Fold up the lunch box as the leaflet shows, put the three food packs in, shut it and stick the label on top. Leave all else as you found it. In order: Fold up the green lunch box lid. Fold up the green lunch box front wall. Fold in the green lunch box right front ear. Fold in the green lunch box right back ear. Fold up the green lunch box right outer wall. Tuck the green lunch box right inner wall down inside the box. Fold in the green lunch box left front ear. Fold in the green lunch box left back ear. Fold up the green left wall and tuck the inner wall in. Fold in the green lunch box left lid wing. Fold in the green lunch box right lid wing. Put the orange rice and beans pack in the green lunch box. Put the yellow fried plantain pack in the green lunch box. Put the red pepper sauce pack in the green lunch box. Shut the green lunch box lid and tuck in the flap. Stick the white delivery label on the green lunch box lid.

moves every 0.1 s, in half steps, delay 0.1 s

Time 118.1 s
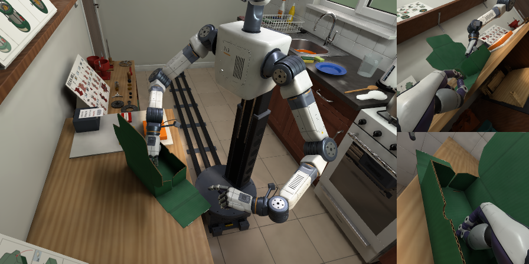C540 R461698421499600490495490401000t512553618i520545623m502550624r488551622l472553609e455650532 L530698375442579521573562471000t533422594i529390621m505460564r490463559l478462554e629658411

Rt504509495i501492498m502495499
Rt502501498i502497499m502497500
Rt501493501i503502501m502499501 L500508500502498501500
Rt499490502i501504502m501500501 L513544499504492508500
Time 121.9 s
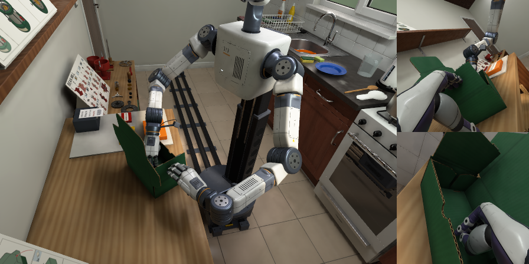C540 R460698420499600490495490401000t514548616i524545624m504548623r488551622l472553609e455650532 L493676383455574550548567444096t515511623i521395624m504397625r487395622l472399604e586655392

hold
hold
Lt500498500i501501500m500501500r500501500l500501500
L499494504500502500500t500488501i501512501m500512500r500512500l501509505
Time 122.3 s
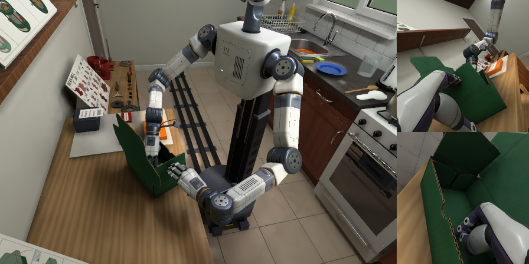C540 R460698420499600490495490401000t514548616i524545624m504548623r488551622l472553609e455650532 L493676383455574550548567444096t515512623i520394624m504394625r487393622l472396602e586655392

L495488511500504500500t500488501i501513501
L486488522t500485501i500514501m500512500r500511500
L475494531t500486500i500513500m500512500r500512500l500510504
L470502535t500487500i500512500m500512500r500512500l500511502
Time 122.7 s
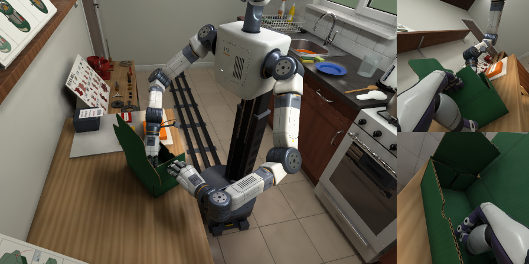C540 R460698420499600490495490401000t514548616i524545624m504548623r488551622l472553609e455650532 L491674386456574551547567443075t515498624i521409625m504407625r487406622l473405607e586655392

L471508533t500487500i500511500m500512500r500512500l500512501
L471514534499500497500t500488500i500512500m500512500r500512500l500511500
L473520530t500491500i500505500m500511500r500511500l500509500
L474526528495500497500t500498500i500505500m500505500r500505500l500505500
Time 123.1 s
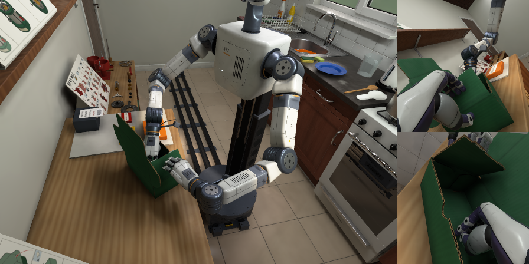C540 R460698420499600490495490401000t514548616i524545624m504548623r488551622l472553609e455650531 L486676393457574551548567443044t515482624i521423625m504423625r488422622l473420609e583657395

L476530525492500495500t500498500i500504500m500503500r500504500l500504500
L482530520486500488500t500498500i500502500
L486524515482500483500t501489498i500506499m500502500r500506500l500505500
L487522513479500481500t500493499i500502499m500501500
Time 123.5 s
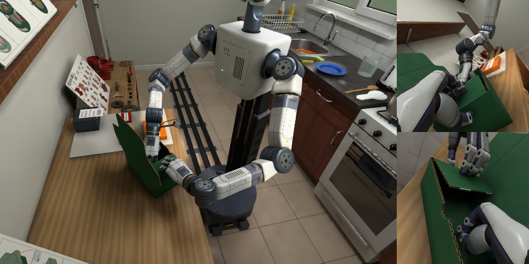C540 R460698421499600491495491401000t514548616i523544624m504548623r488551622l472553609e455650532 L482681397462581544552558438038t515481624i521428625m504428625r488428622l472426609e581657396

Rt496493502i503508503 L488522511477500480500
L491522511477500480500t500496500m500502500
Rt495485503i503510503m500504502 L492522509477500480500e497482483
Rm500504502 L494520506477500480500
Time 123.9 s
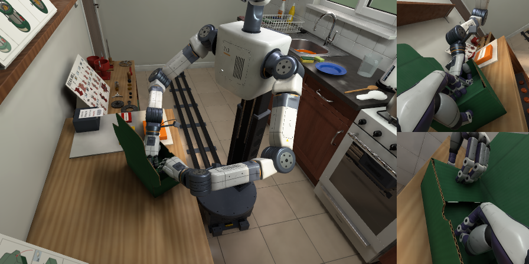C540 R460698421499600491494491401000t514548616i523545624m504547623r488551622l472553609e455650532 L482684398472591532558542430036t515480624i521429624m504428625r488432622l473429609e581655394

L496520502477500480500
Rt496485504 L497520501477500480500
Rt496485504 L498520499477500480500t501494499i500502500m500503500r500502500l500502500
L499518497480500482500i500503500
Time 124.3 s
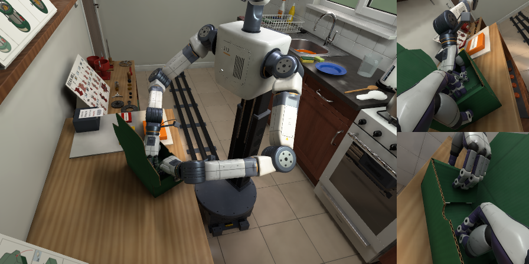C540 R461698421499600491495490401000t514545616i523545624m504547623r488551622l472553609e455650532 L481687398485597516562522425034t515478624i521429624m504429625r488432622l473429609e579652390

Rt496483504i503509503 L501516496484500485500l500502500
Rt496484503i503508502m499503502 L503516495485500486500t500496500l500502500
L504514493487500487500i500502500m500501500
Rt499494502i502506502m500502502 L503510492491500492500m500502500r500501500l500502500
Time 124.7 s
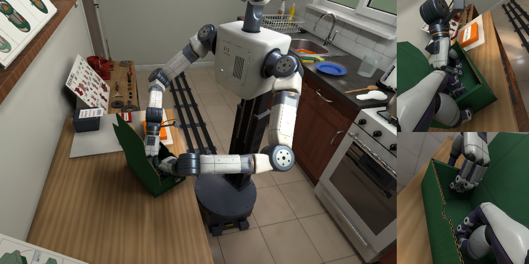C540 R461698421499600491495490401000t511533618i523546624m504548624r488551622l472553609e455650532 L482689397495600505564507423028t516474624i521431624m504431625r487433622l472432609e577649389

Rt502512498i500499499m500499500 L502508494l500502500
Rt505526492i499492496m501496498 Lt500506501i500496501m499496501r500494500l500493500
Rt506530489i498488494m501494497 L501506496499498497500i500495501r500493500
Rt504520492i498494497m501496498 Li500495501m499495501r500493500
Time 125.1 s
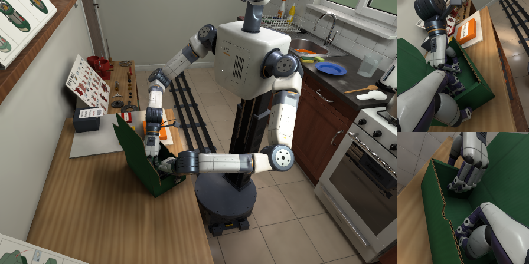C540 R460698421499600491495491401000t512541617i523541622m504547623r488551622l472553609e455650532 L483690397497600502564503423030t515475624i521430625m504430625r487430622l472430609e576649388

Rt503509497i500499500m500498500 Lm500498500r500498500
Rt503501500i503503501m500499501
Rt501492503i501508503m499501502 Lr500501500
Rt500489503i501509503m499502502 Li501501500m500501500r500501500
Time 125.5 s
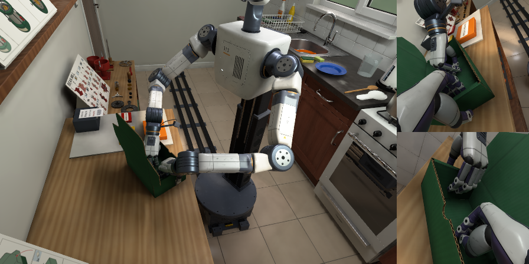C540 R461698421499600491495491401000t512542618i523542623m504548623r488551622l472553609e455650532 L483690396498600502565503424038t515478625i521426626m504426626r487426622l472426609e576649388

R499504502503502499500i501508503m499503502 L497504498497502498500t500494500i500501500r500505500l500505500
R497488505503504499500t501493502 L489508498486502488500r500506500
R497478505500506500500t502507498i501500500m500500501 L485510497480500482500r500501500l500505500
R496480502t504522492i498489495m501494497 L486508496480498482500t500495500l500505500
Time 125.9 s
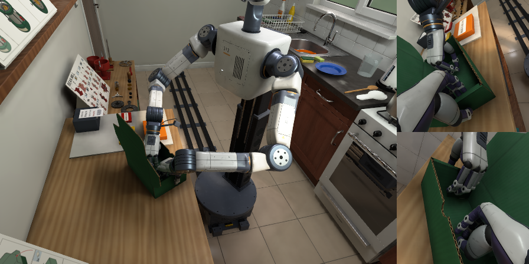C540 R460697422499600492493492401002t513533621i524550625m503550625r488551622l472553609e455650532 L482691396503600496564495423033t515475625i521426626m504426626r487430622l472430609e574648388

R501492503500502500500t505530487i497483492m501491495 L492504497486500488500t500489497i500507499m500504499r500502499l500501500
Rt504523490i497488494m501493496 L497500498492500495500t502476492i500514497m501507498r500504499l500499500
Rt503513494i498492496m501495497 L501498498t503465485i500520494m501511496r500506498
Rt503505498i503493498m502497499 L501496498t503470487i499518495m501510497
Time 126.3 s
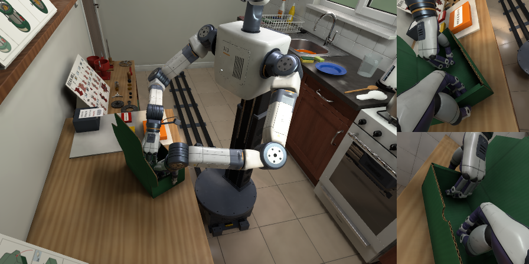C540 R460695422499600491491491401000t511545618i517547624m502548624r488551622l472553609e454650533 L481692395510599487563484424023t516468623i521430625m504429625r487431621l472431609e569646388

Rt503497501i504498500m502499500 L501496498t503471487i499519494m500510497r500505499l500501500
Rt500488503i499506502m501501500 L501496498498500499500m500510497l500502500
Rt499489503m500501500 Li500519494m500510497l500503500
L501498498t502478490r501504499l500503500
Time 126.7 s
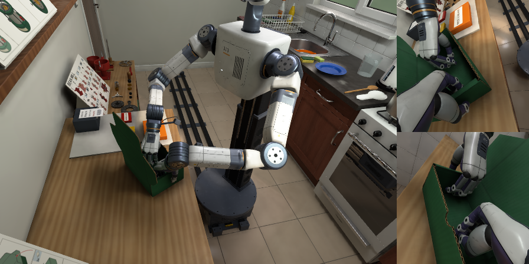C540 R460695422499600491491491401000t513540619i523547625m504549624r488551622l472553609e454650533 L481691395510599487563484424005t516456620i521436624m504435623r487435620l472432609e569645388

Rt501499501i500502501 L501498498t502482492i499518494m500507498r500502500l501503500
Rt502515495i499495498m501496498
Rt504528489i498488494m501492496 L501498498t502481491m500507498l500502500
Rt504528487i498486492 Lt502479491i500518494m500508498r500502500l500502500
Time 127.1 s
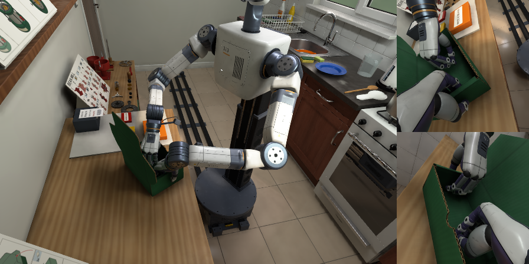C540 R460695422499600491491491401000t514540620i522546624m504548624r488551622l472553609e454650533 L481691394510599487563483424005t516457621i520438624m504437623r487436620l473435609e569645387

Rt504518492i499488494m500495497
Rt504509496i504492497m500497498
Rt503500500i505497500m500499500 Lt502477489i499519493m501509497r501503499l500502500
Rt502491502i505502501m500501501
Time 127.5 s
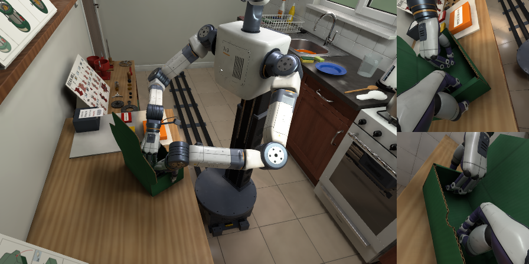C540 R460695422499600491491491401000t513543619i522548625m503549624r488551622l472553609e454650533 L481690394510599487563483424004t516457622i521438625m504437624r487437621l472437609e569645387

Rt500490502i501503501m500502501 Li499520492m501510496l500502500
Rt500492502
Rt501506499i499496499m501498499
Rt503521492i498488495m501494497 L502500501
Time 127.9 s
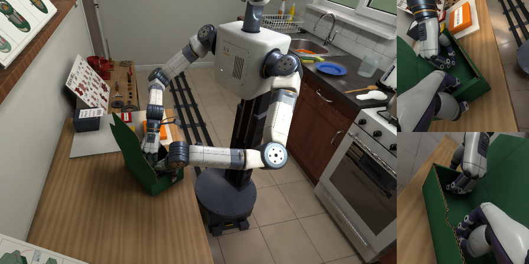C540 R460695422499600491491491401001t513534621i523551626m503550625r488551622l472553609e454650533 L481690394510599487563483424004t516457622i522439625m505438624r488438620l472439609e569645387

Rt505530486i497483491m501491495
Rt504523489i498487493m501493496
Rt503512495i498493497m501496498
Rt503503499i502496499m501498499
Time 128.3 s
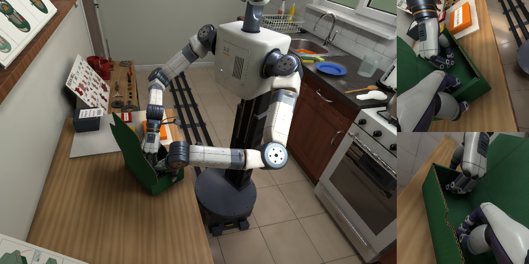C540 R460695422499600491491491401000t512544619i517548624m504548624r488551622l472553609e454650533 L481690394510599487563483424004t516458622i522439625m505438624r488438620l472439609e570645387

Rt502494501i505499500m499500500
Rt500489503i501503501m500502501 Lt502488495i499509497m500499499r500495500l500495500
Rt500490502 Lt512521501i500493499m501492499r501491500l500486501
Rm500501501 Lt511531503i500485502m501489501r502485503
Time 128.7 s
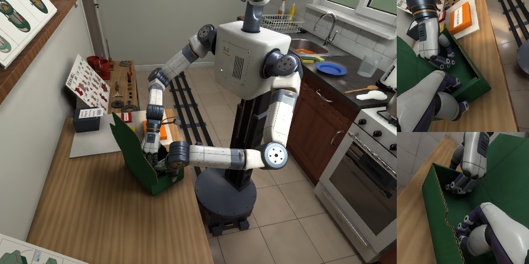C540 R460695422499600491491491401000t513538621i523549625m504549625r488551622l472553609e454650533 L481690394510599487563483424005t517458622i522438625m505437624r488436620l472437609e570645387

Rt501507498i499495499m500497499 Lt509539503i499485502m501486503r501485502l501486500
Rt503522492i498487494m501493496 Lt510529501i499485502m500485503r500485502l502486498
Rt505530487i497482491m501491495 Lt510519499i499484500m499486502r499485501l503486498
Rt504523489i498488493m501494496 Lt511515497i500484499m499487500r499485500l501487497
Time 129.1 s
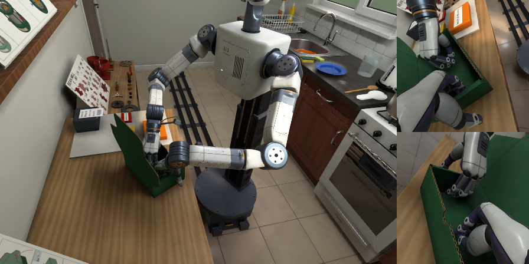C540 R460695422499600491491491401000t514541620i523545624m504547624r488551622l472553609e454650533 L482690394510599487563483424061t531497625i521421627m506420627r489418623l474418609e570645387

Rt503513494i498494497m500496498 Lt511514495i500486499m499488499r499486499l500489497
Rt503503498i501496498m500498499 Lt512511495i500491499m499488499r499490498l498490497
Rt502495501i504500500m499500500 Lt513506495i500494500m499489499l499493498
Rt500489503i501504502m500502501 Lt513502495i500495499l499495498
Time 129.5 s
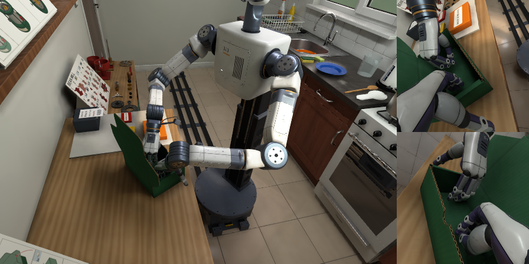C540 R460695422499600491491491401000t513543619i522547624m503548624r488551622l472553609e454650533 L481690394510599487563483424093t546513620i521404626m504405626r488401622l473403606e570645387

Lt515499495i500497500m500497499l499494497
Lt513499495
Rt502507498i499495498m501497499 Lt513499495
R498504499t504522491i498487494m501494496 L499500502503500502500t513498494l500498499
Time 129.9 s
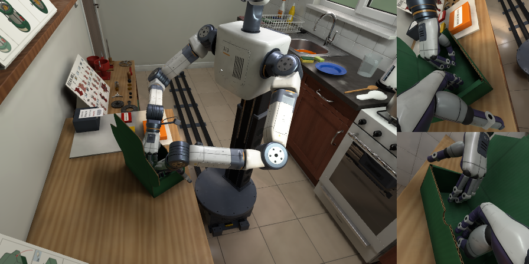C540 R460695422499600491491491401002t513534622i523551626m504550625r488551622l472553609e454650533 L481690394510599487563483424096t563513614i521400626m504400625r488400622l472397603e569645387

R496512499500498500500t505530486i497482491m501491495 L498504503514500512500t512498494
R494520498t504523489i497487493 L497506508523500520500t513497492
R492522497500498500500t502512495i497493497m500496498 L497508508528498523500t514497491
R494518498500498500500t502503499i501496499m500498500 L496508507528498523500t512497492
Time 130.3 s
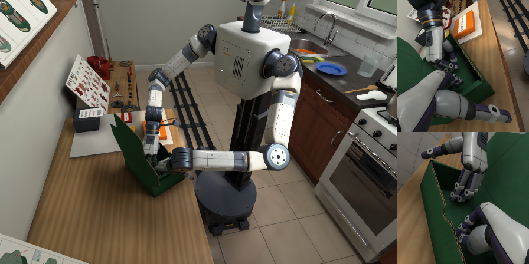C540 R459698422499600491492491401000t513544619i520547624m504548624r488551622l472553609e455650532 L481691396501600497564497423095t579510606i521400626m504400625r488400622l472395602e572647388

R496512499t501495502i502501501m500501501 L496510507528498523500t509498494
R499514502t500489503i501504502m500503502 L494510506528500523500t511496491
Rm500503501 L494514506528500523500t512496489
L494520506523498520500t511496489
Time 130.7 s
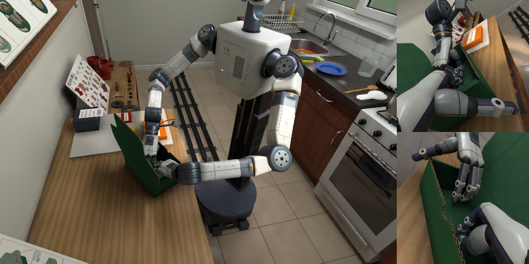C540 R459698421499600491493491401000t513537621i522547625m504547624r488551622l472553609e455650532 L479693398483597519563526427090t595505593i521400626m504400625r488400622l472395602e577653393

Rt501499500i500502501m500502501 L497532505516498513500t511495488
Rt502513496i499495498m500498500 L496532502t510495488
Rt504525489i498488493m500494497 L497522501t508496490
Rt505527487i498486492m501493496 Lt508494488
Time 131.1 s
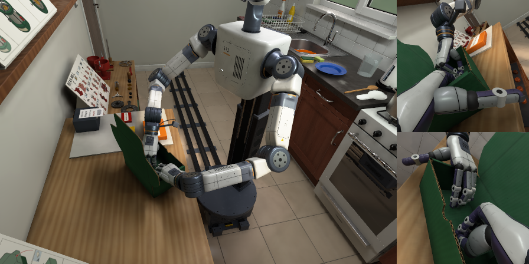C540 R459698421499600490493490401000t513541620i521546624m504547624r488551622l472553609e455650532 L478698400477594526562535429085t608500579i521400626m504400625r488400622l472395602e577656396

Rt505524488 Lt508494487
Rt506522490i500486493m501494497 Lt507494487
Rt506522490 Lt506495489l499500500
Ri500485492m500493496 Lt505494487
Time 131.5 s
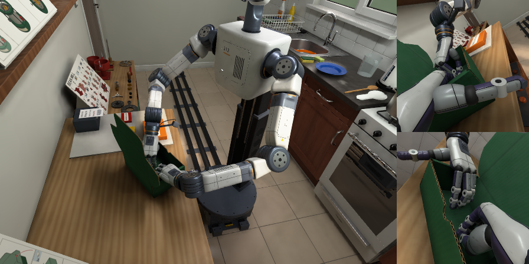C540 R459698421499600490493490401000t512544619i520547624m504548624r488551622l472553609e455650532 L478698400477594526562534429078t616493566i521400626m504400625r488400622l472396602e577657396

Ri499484492 L498502496t505494488
Rt505516492i500488494m501495497 Lt504494488l501500500
Rt504508497i500493497m501497499 L497502498t503495490
Rt503499499i502497499m501499500 Lt503494489
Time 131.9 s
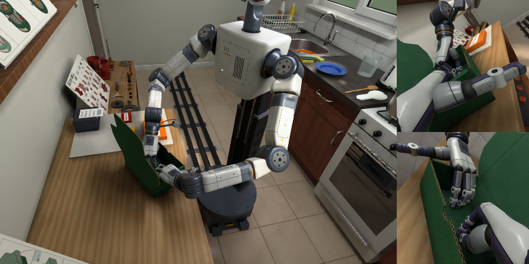C540 R459698421499600491493490401000t511543620i517548624m503548624r488551622l472553609e455650532 L478698399477594526562534429070t622485549i521400626m504400625r488400622l471396602e576656396

Rt503491502i505502501m500502501
Rt502490502i502503501m500502501
Rt501492502
L498506499
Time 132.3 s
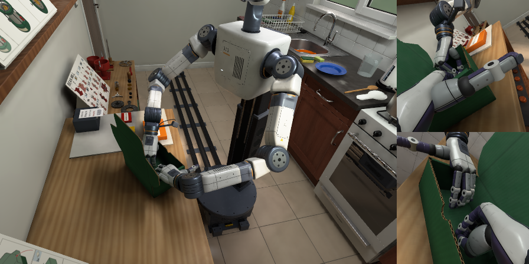C540 R459698421499600490493490401000t513537621i521547624m504548624r488551622l472553609e455650532 L478698399477594526562534429066t623481541i521400626m504400625r488400622l471396602e576656396

Rt502507498i500498499m500499500 L498516499
Rt503520493i499490496m500495498 L498522499
Rt505529487i498485492m501493496 L500526500
Rt504525488 L501526498
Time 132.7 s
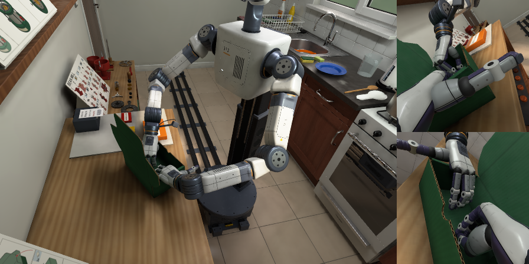C540 R459698421499600490493490401000t514542620i523547624m503547624r488551622l472553609e455650532 L478700399476594525561535429066t623481541i521400626m504400625r488400622l471396602e576657396

hold
Rt505520490i498485493 L503524499
hold
Rt506521490i498484492m501493496
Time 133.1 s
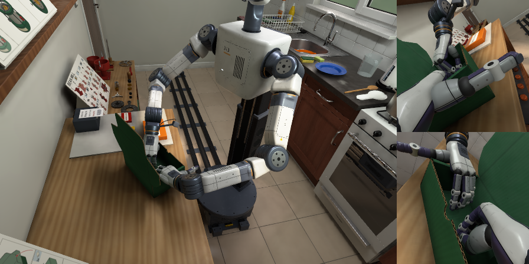C540 R459698421499600490493490401000t513545619i521547624m504548624r488551622l472553609e455650532 L478700399476594524561534429066t623481541i521400626m504400625r488400622l471396602e576657396

Rt505519491i499486493m500494497
Rt503511494i499491495m500496498
Rt502503498i500495498m499498500 L506506499505500496500t492511525i500509500m500510500r500510500l501507504
R496518499t502494501i502500500m500501501 L514466493507494493500t473521552i500511500m500512500r500512500l502508505
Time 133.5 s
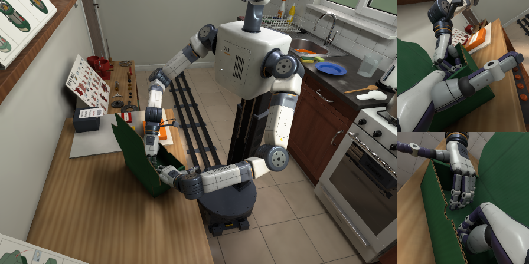C540 R459698421499600490493490401000t513545619i521547624m503548624r488551622l472553609e455650532 L478700399476594524561534429066t623481542i521400626m504400625r488400622l471396602e576657396

R497522501t500489503i500503502m500503502 L520424487508490491500t445523567i500510499m500511500r500511500l501507504
L524394482508488491500t419513558i500502499l501506503e537470462
Ri501505502e497500501 L526396479512484489500t416500535i500503500m500502500
Rt501498500i501503501m500502501 L528420468517480485500t442495514i500502500l501506503
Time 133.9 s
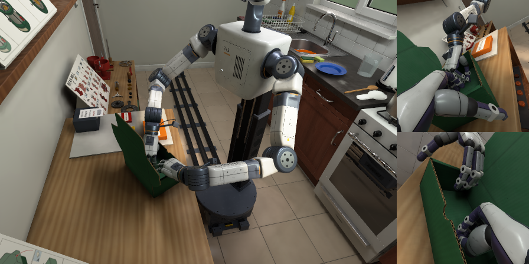C540 R459698421499600490493490401000t513538621i522546624m504548624r488551622l472553609e454650532 L483682396481594528570533437079t543505622i521411625m504413625r488413622l472407607e583652390

Rt503512496i500496498m500498500 L530446458519476482500t472491503l501503501
Rt505524489i498489494m500495497 L532464451520474480500t492491500l501501500
Rt505526488i498488493m500495497 L533476450520472480500t498496501i500504500m500502500
Rm501495497 L532484452522472481500t499500500i500499500m500501500
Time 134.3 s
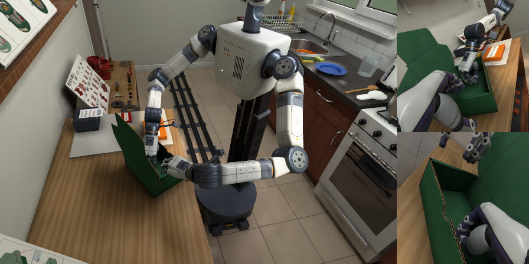C540 R459698421499600490493490401000t512542620i520545623m503546623r488551622l472553609e454650532 L489673389486592537582531452068t515496625i521414625m504413625r488413622l473410609e588649387

Ri500487493 L530486450520472480500t500494500i500504500m500502500
R495520504t507522489 L530486450520474480500t501479499i500509500m500505500
Rt507523490 L527486451520474480500t502466495i500517499m500509499
Rt507522490 L522488452521472483500t500504499i500496500m500498500
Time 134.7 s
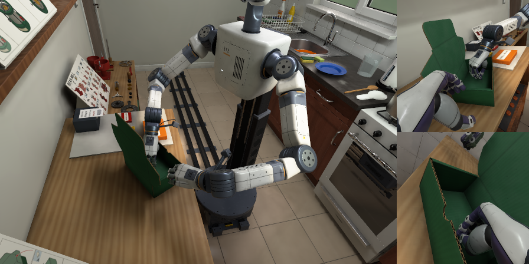C540 R459698421499600490493490401000t512544619i520545623m504548623r488551622l472553609e454650532 L496669380491588547593525473051t515484625i521421625m504417625r488413622l473410609e593646384

Rt506516492i500490495m501495498 L508492455523470487500i500490500
Rt504508496i501494498m500498500 L489500459523470491500
Rt503500499i502499500m500500501 L469508463523470494500
Rt503492502i504504502m500502502 L457512467523470498500
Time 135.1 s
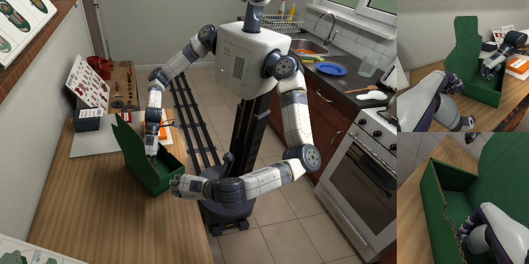C540 R459698421499599490493490401000t512543620i521546624m503548624r488551622l472553609e454650532 L496668371485579560598518500064t515492624i521414625m504414625r488413622l473410609e594644383

Rt501491502i501505502m500503502 L453512469522468500500
L452512471522468500500
L453512469523468498500
Rt502506499i501500500m500500501 L453512469523470498500
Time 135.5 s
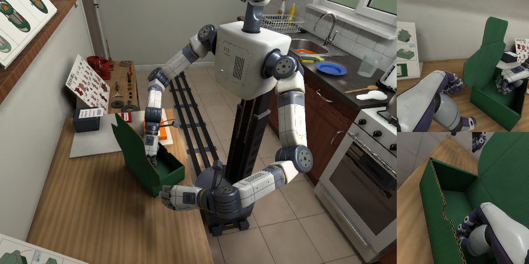C540 R459698421499600490493490401000t512537621i522546624m504548624r488551622l472553609e454650532 L486669365472568567596516525064t515493624i521414625m504414625r488413622l473410609e589647385

Rt504519493i499493496m500496499 L453512469522468500500
Rt506528487i498488493m500494497 L452514471522468500500e477504506
Rm501494497 L452514471523468501500
Rt505522489i498488494 L452512471523468501500
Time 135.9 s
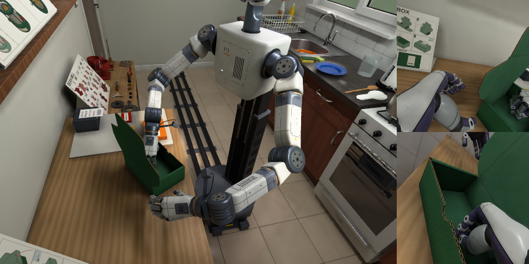C540 R459698421499600490493490401000t512543619i521545623m503547623r488551622l472553609e454650532 L478671360459559570589511544064t515493624i521414625m504414625r488413622l473410609e585648386

L449512476523470498500
Ri500487493 L443512489520478499500
Rt508522490i500486493 L436510510516488498500
L434506538508504498500
